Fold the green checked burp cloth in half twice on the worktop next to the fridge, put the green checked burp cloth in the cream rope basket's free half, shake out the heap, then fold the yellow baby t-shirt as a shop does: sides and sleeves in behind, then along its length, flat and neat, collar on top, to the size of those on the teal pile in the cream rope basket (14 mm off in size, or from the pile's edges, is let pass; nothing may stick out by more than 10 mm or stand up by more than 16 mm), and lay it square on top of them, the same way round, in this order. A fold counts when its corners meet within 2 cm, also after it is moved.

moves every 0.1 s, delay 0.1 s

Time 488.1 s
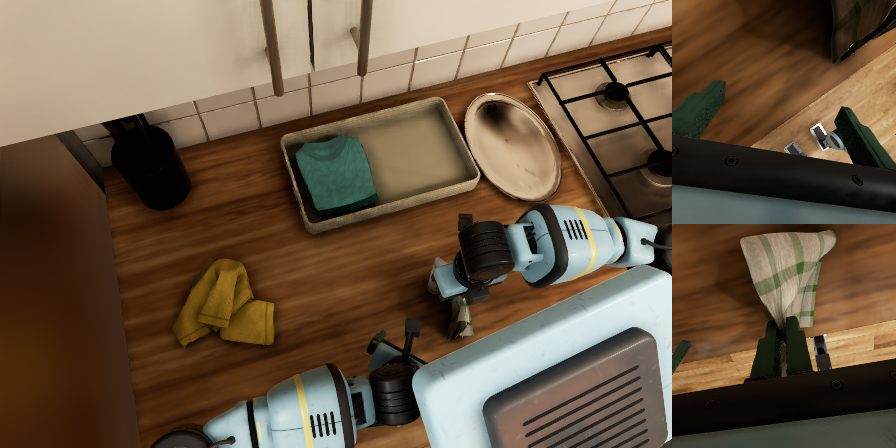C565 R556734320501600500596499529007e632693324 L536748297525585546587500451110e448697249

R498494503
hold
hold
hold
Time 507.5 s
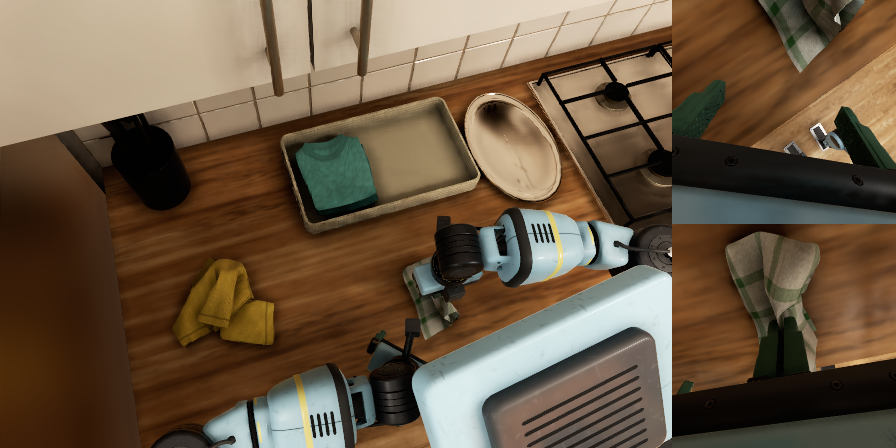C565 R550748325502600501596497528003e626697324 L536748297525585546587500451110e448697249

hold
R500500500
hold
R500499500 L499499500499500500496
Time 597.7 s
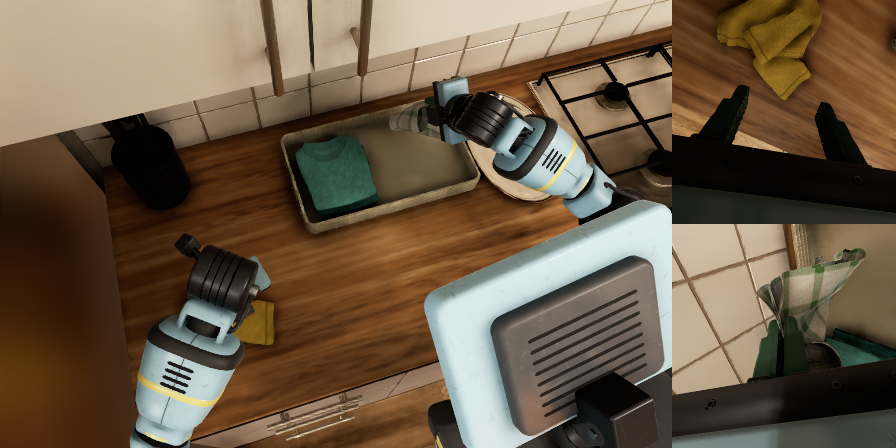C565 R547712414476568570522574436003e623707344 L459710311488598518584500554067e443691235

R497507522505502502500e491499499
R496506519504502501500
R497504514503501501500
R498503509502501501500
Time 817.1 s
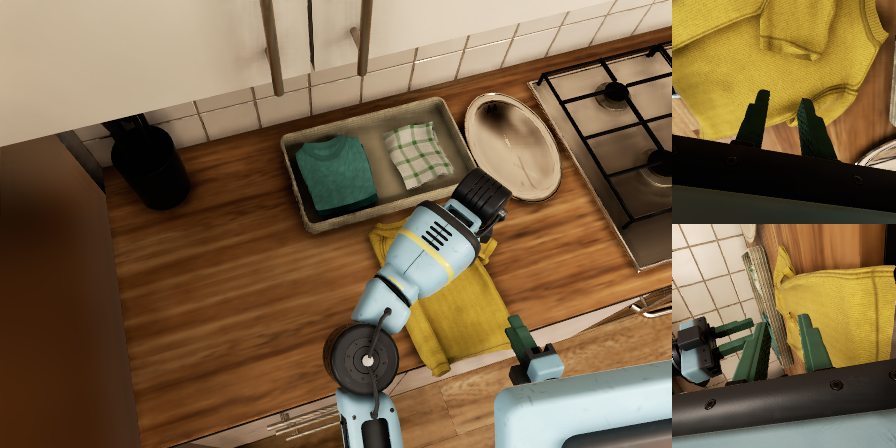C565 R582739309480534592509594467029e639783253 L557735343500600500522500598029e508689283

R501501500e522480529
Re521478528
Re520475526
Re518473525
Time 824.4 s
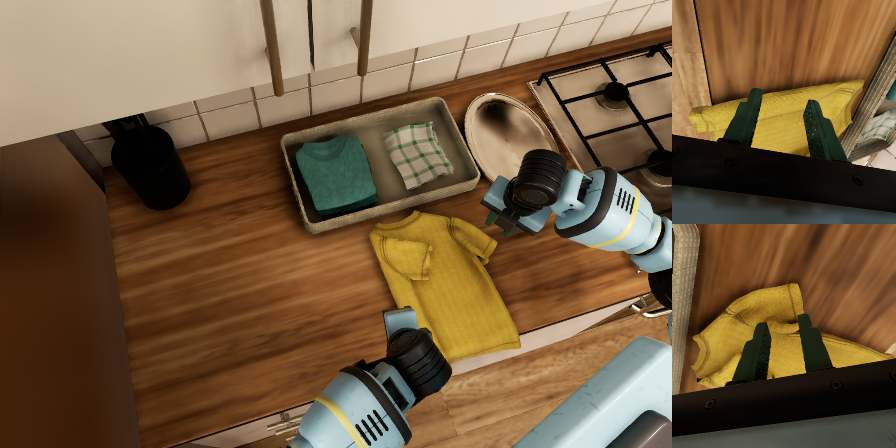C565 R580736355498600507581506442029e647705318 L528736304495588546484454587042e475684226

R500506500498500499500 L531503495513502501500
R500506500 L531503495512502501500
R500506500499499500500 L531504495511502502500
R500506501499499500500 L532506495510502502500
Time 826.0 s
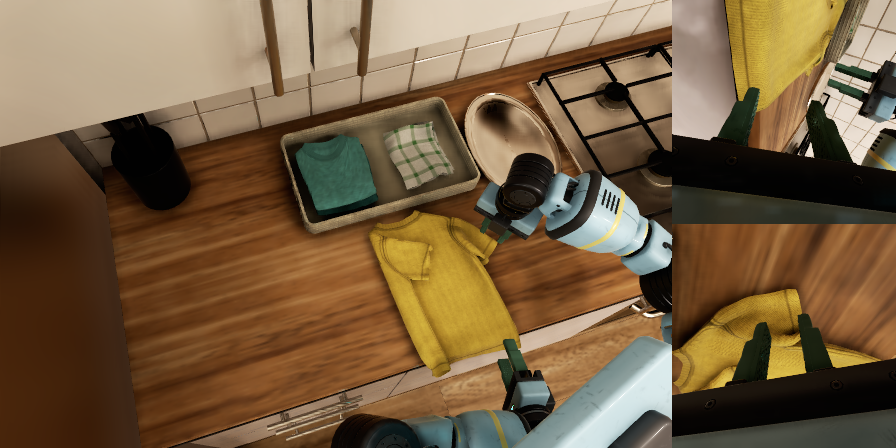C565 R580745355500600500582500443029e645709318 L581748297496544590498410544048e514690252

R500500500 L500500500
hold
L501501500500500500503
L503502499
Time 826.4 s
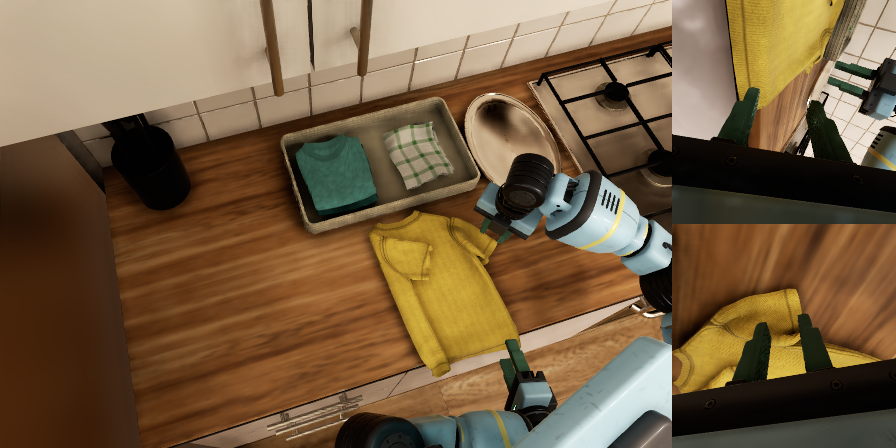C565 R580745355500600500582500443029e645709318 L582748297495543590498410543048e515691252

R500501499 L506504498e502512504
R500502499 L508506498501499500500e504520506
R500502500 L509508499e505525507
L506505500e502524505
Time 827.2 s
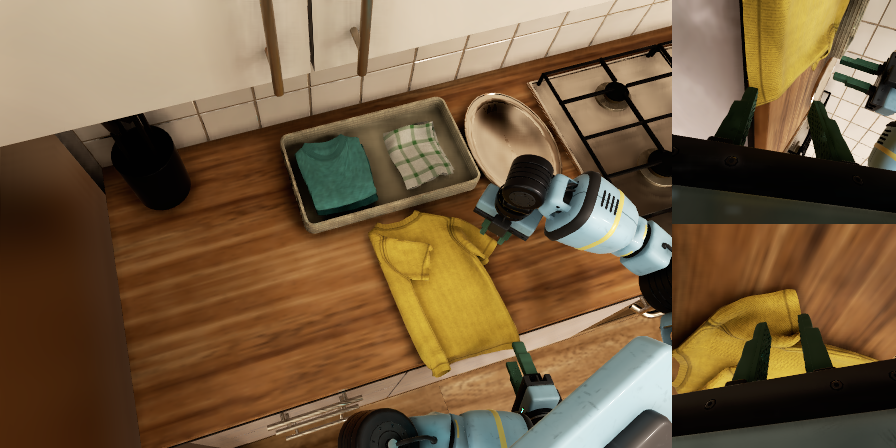C565 R580745355500600500582500443029e646709318 L586751297494543590497409542051e515705255

R501505499 L507510500
R501502500 L506509501501499500500
R500504500 L505511502501499500505e509514502
R500505500 L504513504
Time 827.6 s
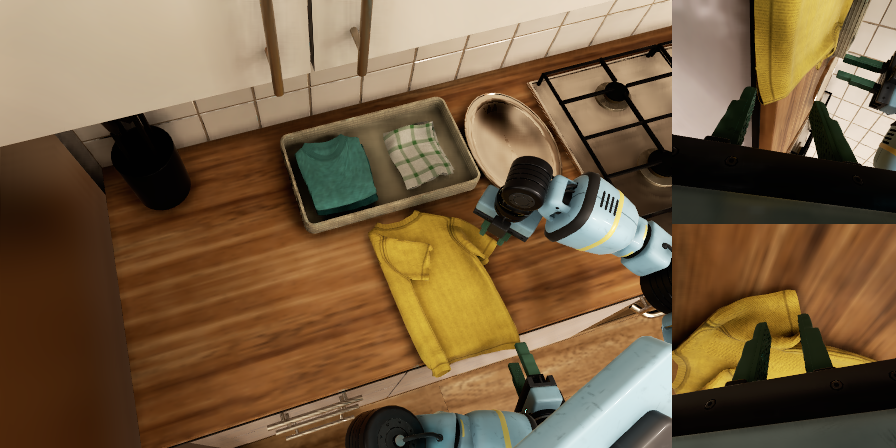C565 R580747355500600500582500443029e646710318 L588754297493541591497409541054e518708256

R500505500 L502513505
R500504500 L502512506
R500505499 L501509508
R500504500 L500505510
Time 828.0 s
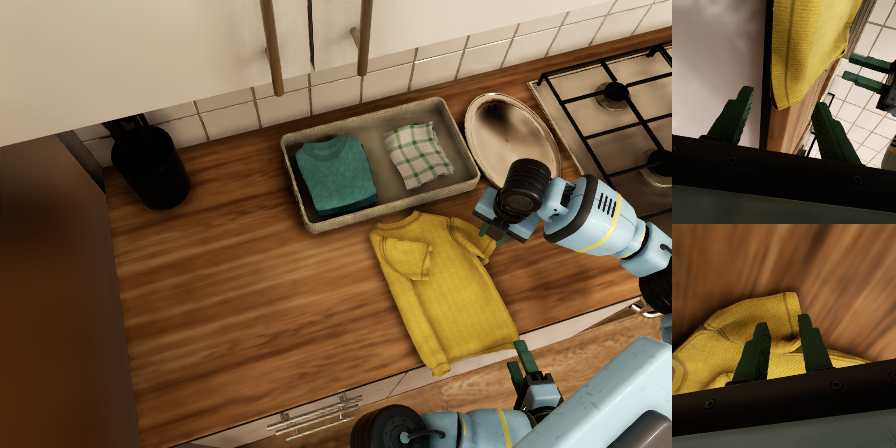C565 R580749355500600500582500443029e646711318 L589760299493541591497409541059e520713256

R500504500 L499502513500500500503
R500504500 L498501515
R500503500 L498501516
R500503500 L498501513
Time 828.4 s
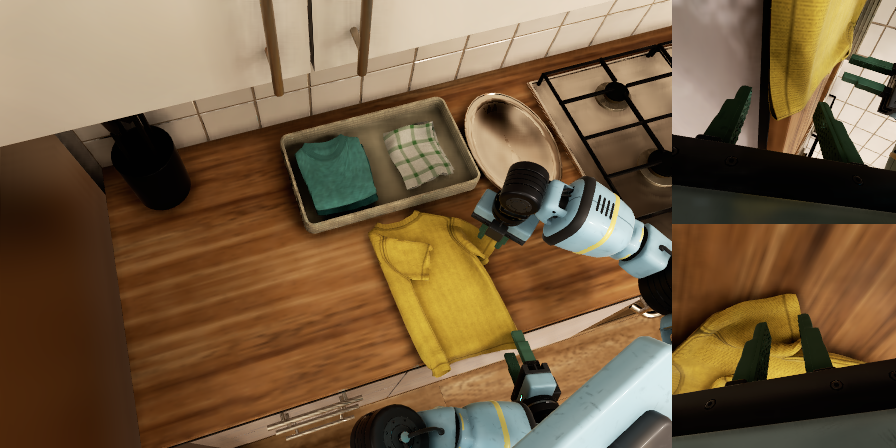C565 R580751355500600500582500443029e646712318 L589761304492541591497409541062e520714256

R500505500 L498498508500500500494
R500508500 L499493503
R500509500 L501490499500500500492
R500508500 L501490496500500500492
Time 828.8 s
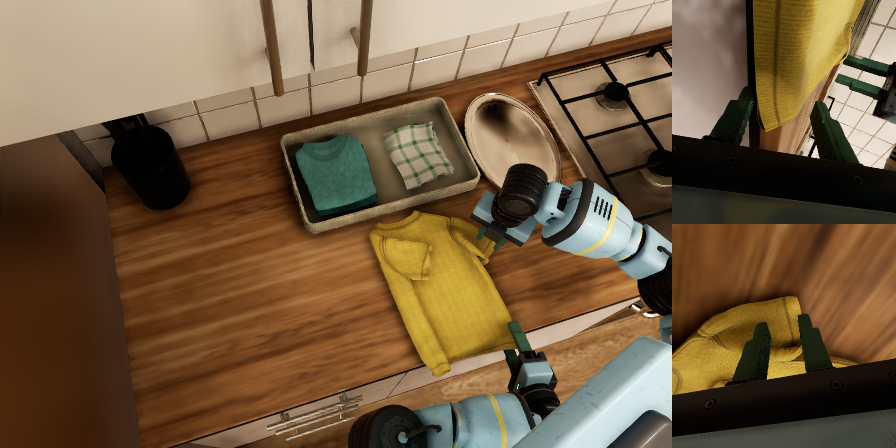C565 R580753355500600500582500443029e647713318 L588760308492541591497409541056e519713256

R500506500 L501492496
R500505500 L500495496500500500492
R500504500 L500497497
L500499499500500500492
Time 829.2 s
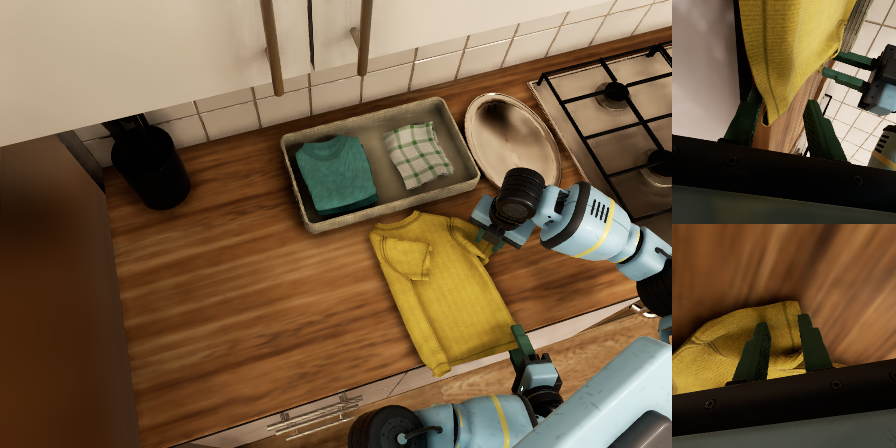C565 R580756355500600500582500443029e647715318 L589757307492541591497409541040e519711256

hold
L500500500
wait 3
L500502500500500500492
L500503499
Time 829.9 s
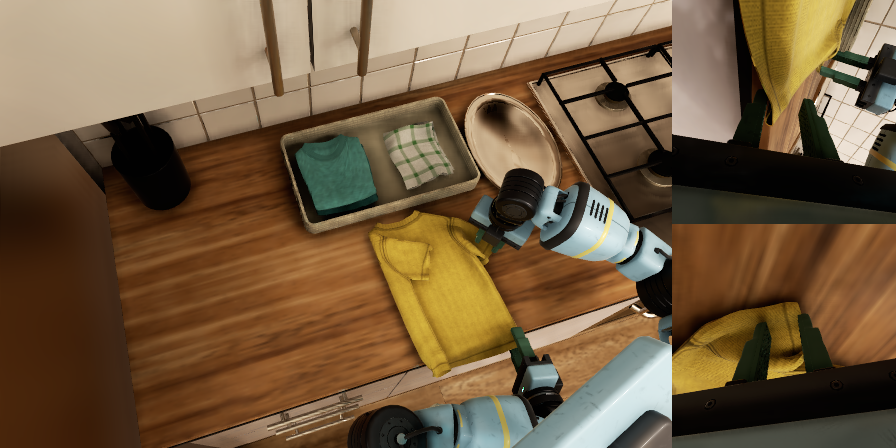C565 R580756355500600500582500443029e647715318 L589756306492541591497409541032e519711256

L501504498500500500492
L501505498
L500505498
L500504498
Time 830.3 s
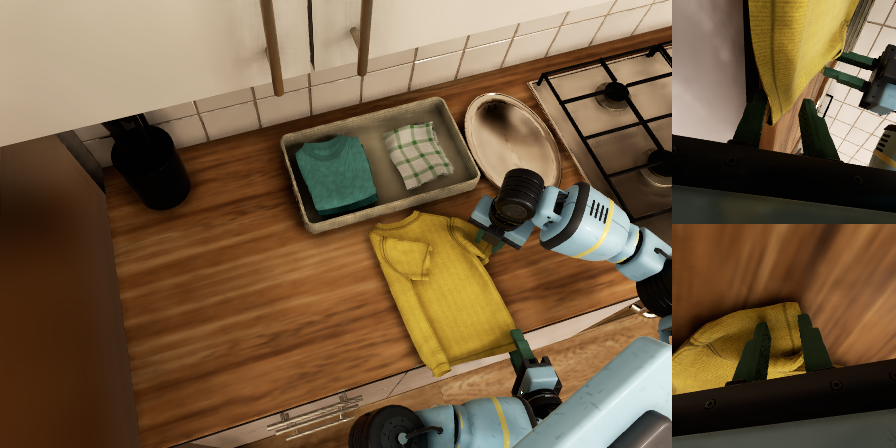C565 R580756355500600500582500443029e647715318 L589758306492541591497409541027e519712256

L500503498500500500492
hold
L500500500500500500493
hold
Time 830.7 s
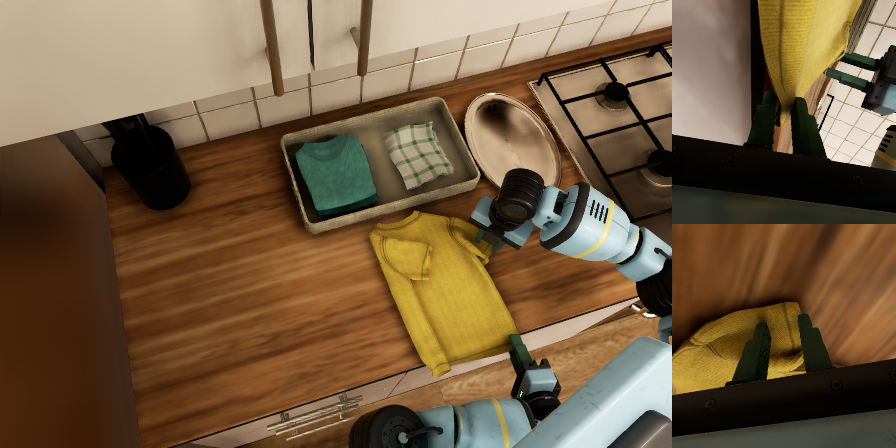C565 R580756355500600500582500443029e647715318 L589759305492541591497409541010e519713256

L500500500500500500497
hold
L500500500500500500497
hold
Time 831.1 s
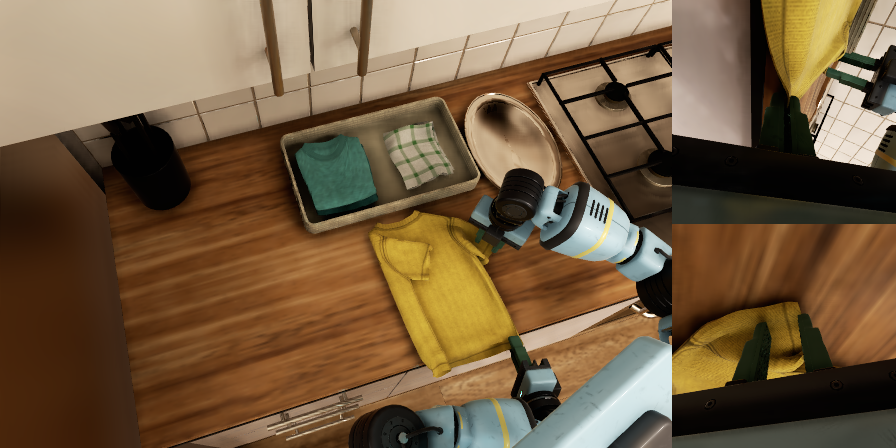C565 R580756355500600500582500443029e647715318 L589759305492541591497409541003e519712256

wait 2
R500504500
R499507500500501500500
R499506500
hold
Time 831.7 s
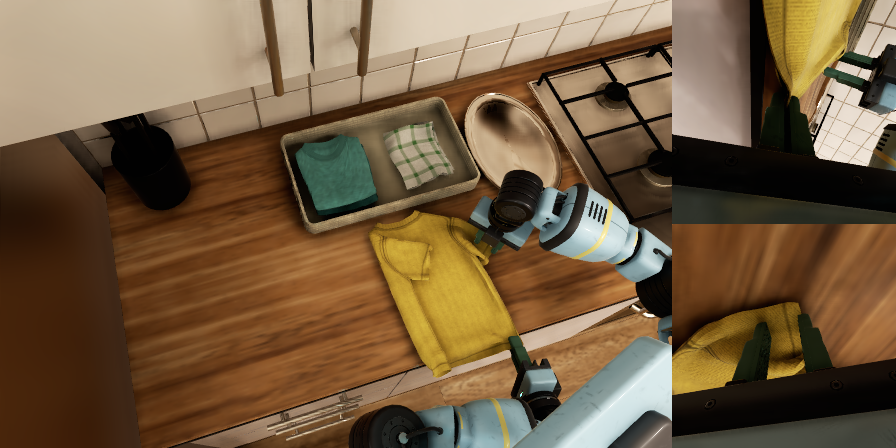C565 R580758355500600500582500443029e647716318 L589759305492541591497409540002e519712256

hold
hold
R500501500
R500502500
R500503500
hold
R500503500
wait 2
R500504501500500499497
R499504501
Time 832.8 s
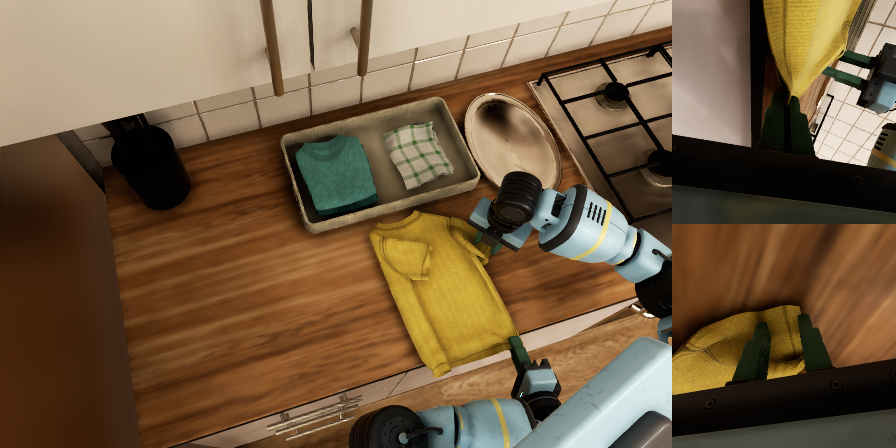C565 R580759355500600500582500443029e647716318 L589759305492541591497409540002e519712256

R499504501500500500495
R499503501
R499503502500500500496
R498504502
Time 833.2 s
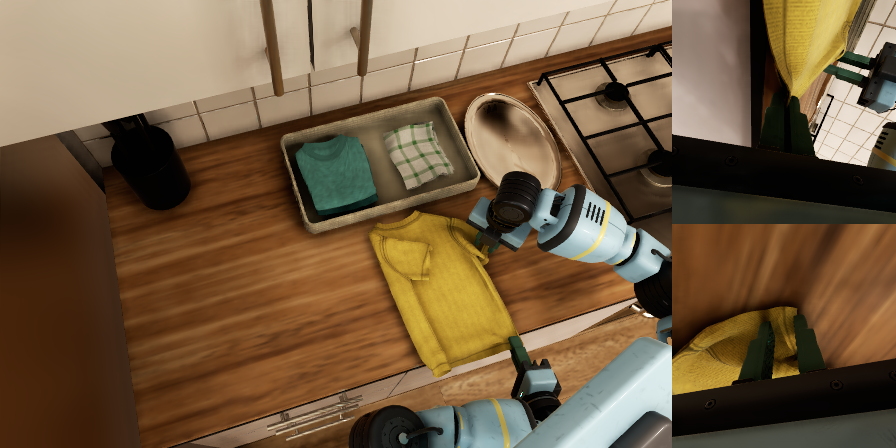C565 R579759355500600500582500443021e646716318 L589759305492541591497409540002e519712256

R498504502500500500496
R498503502
R498503502500500500496
R498504502
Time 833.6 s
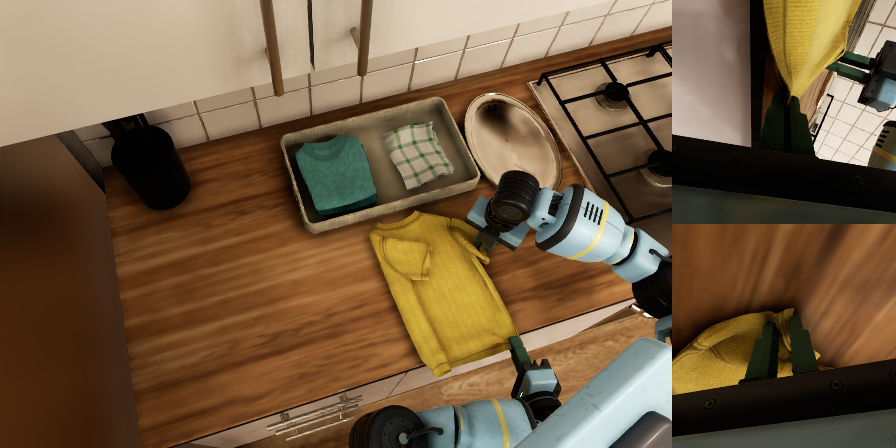C565 R578759355500600500582500443013e645716318 L589759305492541591497409540002e519712256

R498504502500500500497
R498503502
R498503502500500499497 L500501501
R498504502
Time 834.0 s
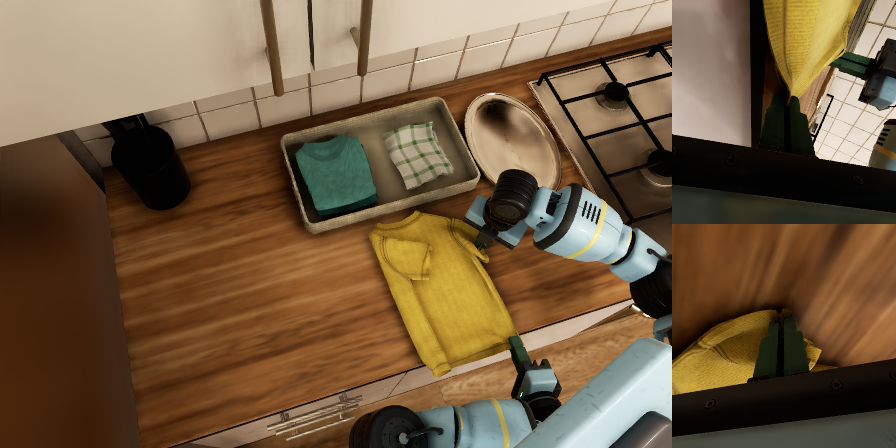C565 R578759356500600500582500443003e644716318 L589759305492541591497409540002e519712256

R498504502500500500500
hold
hold
hold
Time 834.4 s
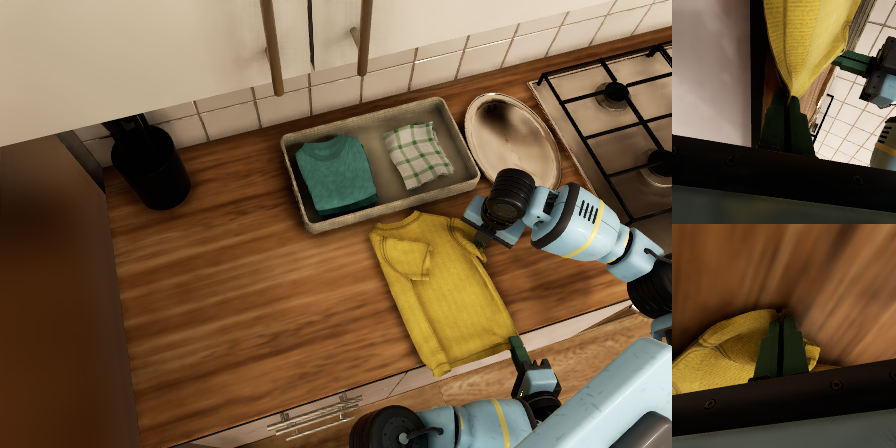C565 R577759356500600500582500443002e643716318 L589759305492540591497409540002e519713256

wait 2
R500502502500499500500 L500500501
R500499503499498500500
R501496504499497500500 L500499500
R501494505500495500500 L500498500500499499500
R501493505500493500500 L500498500500498496500
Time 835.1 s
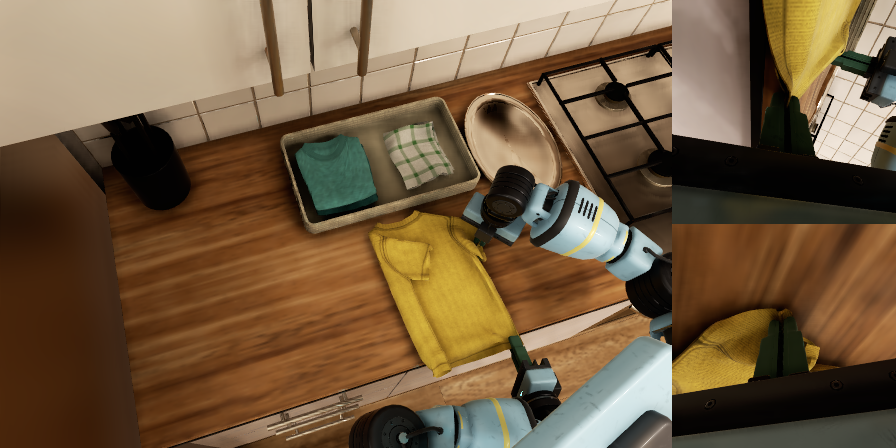C565 R577758357500600499584499445002e642715318 L589759305492541591497409541002e519712256

R502493505500491500500 L500498500500497493500
R502494506500491500500 L499498500501496491500
R502494507500491500500 L499498499501496490500
R502495507500491500500 L499498499501496491500e499500500
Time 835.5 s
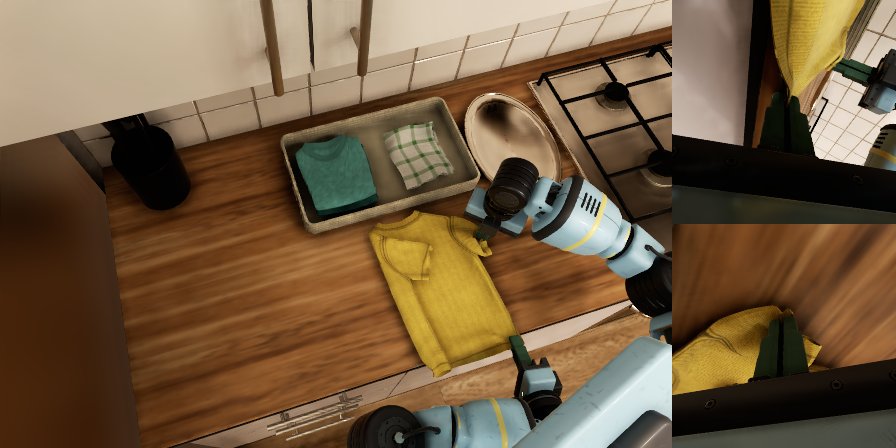C565 R578755360500600500590499456002e641714318 L589758305492541591487409540002e518714256

R502496506500492500500 L499498500501496493500
R502498505500494500500 L500498500500497495500e500496500
R501498504500496501500 L500499500500498496500e500494500
R501500502500498500500
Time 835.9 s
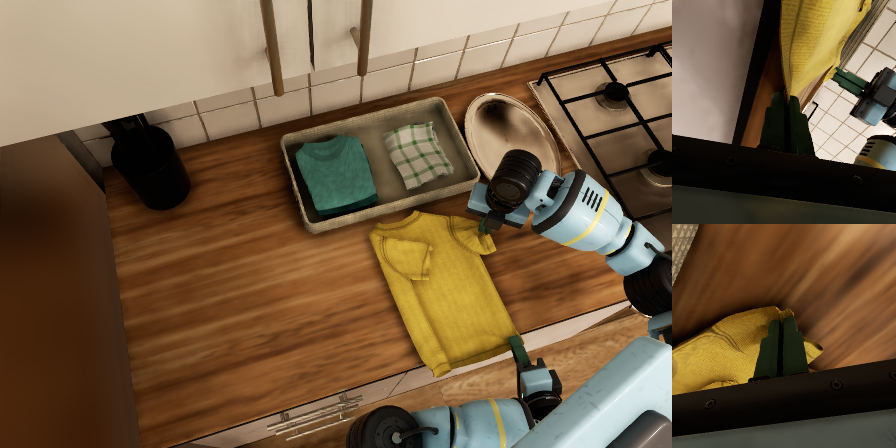C565 R579753362500600499594499467002e640712318 L588757305492541591475411538002e518714256

L500501500500500499500
hold
hold
hold
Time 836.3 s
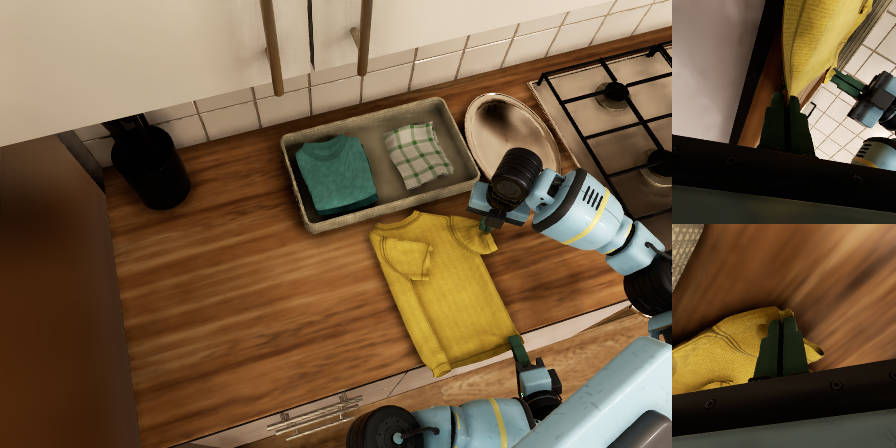C565 R579753363500600500595499468002e640712318 L588757305492541591472412538002e518713256

hold
R498499499501496501500 L499499500500498497500
R496497498501492501500 L499498499501496493500e499502500
R495496498501489500500 L498497499502495489500e500497500
R494494498501487500500 L498497499502494487500e500494500
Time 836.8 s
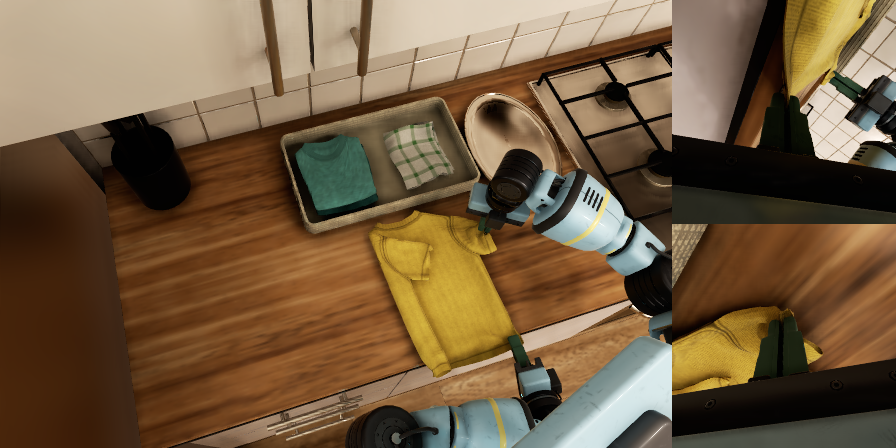C565 R578752362500600501597500474002e640712318 L588757305492541591467413536002e518714256

R493493498501487501500 L497496499501493486500e501493500
R493493498501489501500 L498496500501493486500e501493500
R494494498501491500500 L498496500501493486500e498499499
R494492498501492500500 L497495499502493486500e496498499
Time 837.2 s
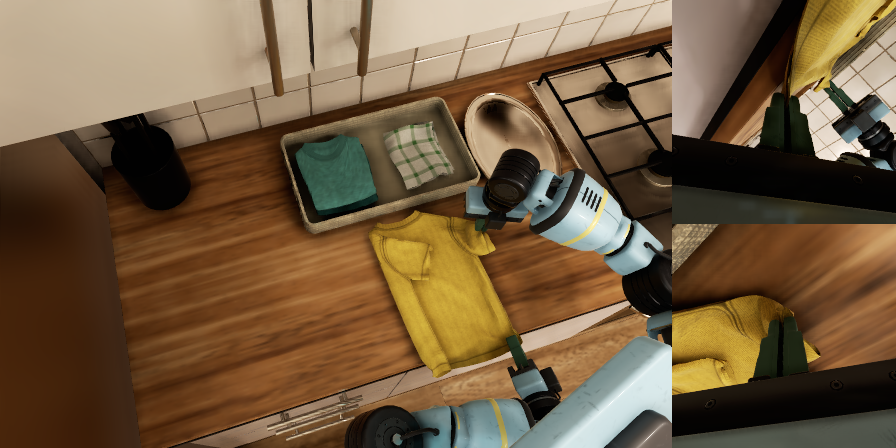C565 R576750362499600502600501490002e639711318 L587755304491541591449420531002e518711256

R494493498501493500500 L496496499502493486500e497494499
R495493498500493500500 L497496499502493486500e500491500
R494491498500493500500 L497495499501493486500e500493500
R494493498501493500500 L497495498501493486500e495499499
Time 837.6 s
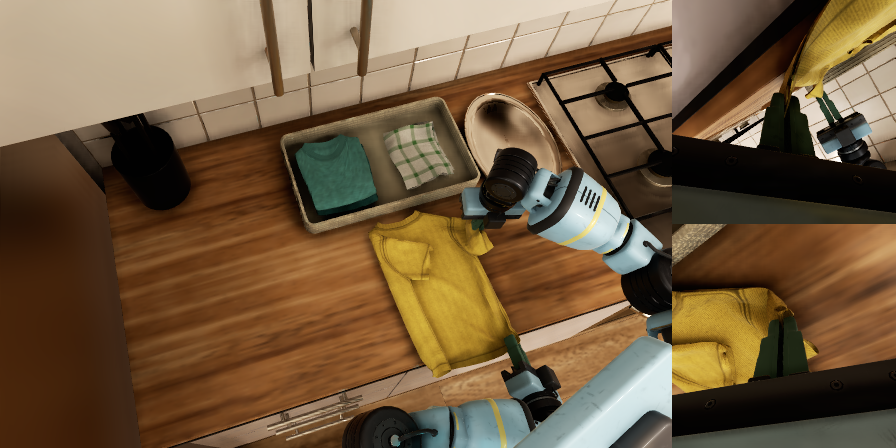C565 R573746361498600503600501504002e637709318 L586753304490540591428434522002e517709256

R494491498501493500500 L496494499502493486500e497496499
R494492498501493500500 L496496499502493486500e497492499
R494496497500493499500 L496497499501494486500e499494499
R493491498501493500500 L496494500502493486500e498493499
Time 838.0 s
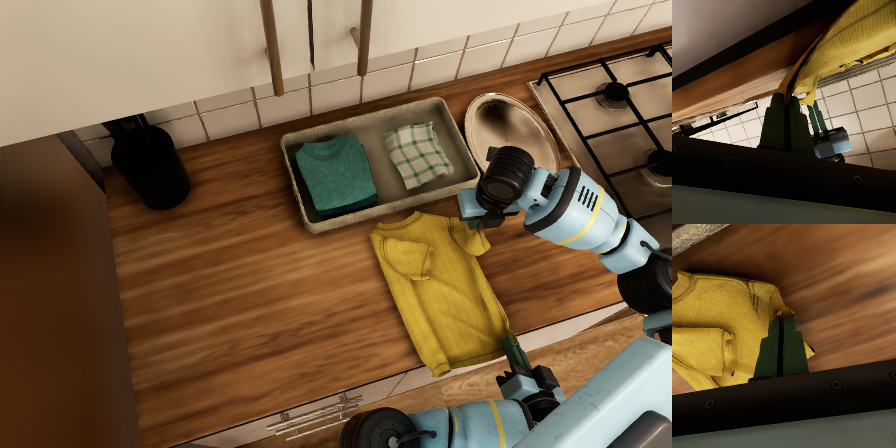C565 R570744360499600504599501514002e635707317 L584751303490541591414451512002e516707255

R492495497501493500500 L496497498502493486500e497499499
R492494498501493500500 L496496498501493487500e497498499
R491496497500493500500 L495497499501493486500e497493498
R491496497500493500500 L495497499502493486500e498491499
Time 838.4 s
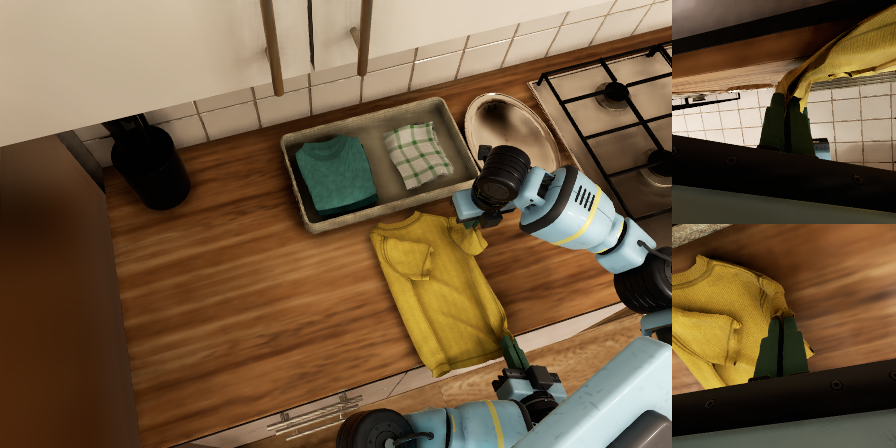C565 R567740359498600505597501523002e632705317 L583749303489540591405468503002e514705255

R490494497501492500500 L495497499502493486500e498492498
R491498496501493499500 L495498498501493487500e496500499
R489492497501493500500 L494495499501492486500e496495499
R490501496500493499500e491501498 L494500497501492486500e497496498
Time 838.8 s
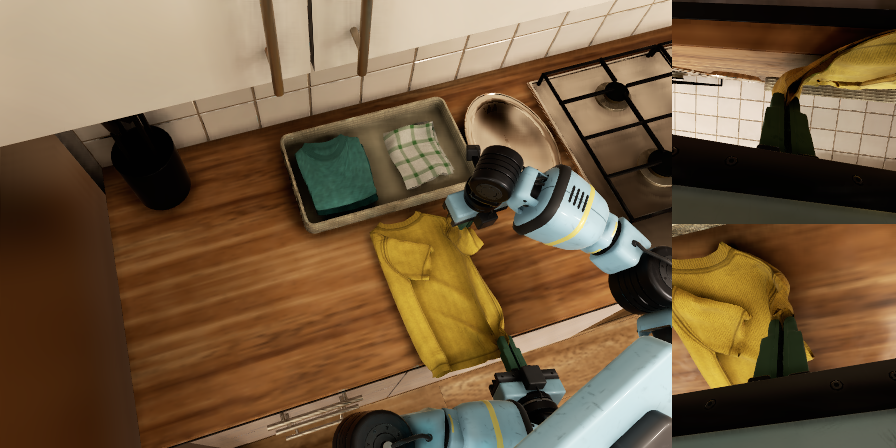C565 R563737357497600506594500535002e628703316 L580747303488541590401491491002e513702254

R489495496501493500500e493493497 L494496498502493486500e497493499
R489498496501493500500 L495498498502493486500e497494499
R489502496500493500500 L495501498501493487500e497500499
R489500497501493500500 L494500499501492487500e497499500
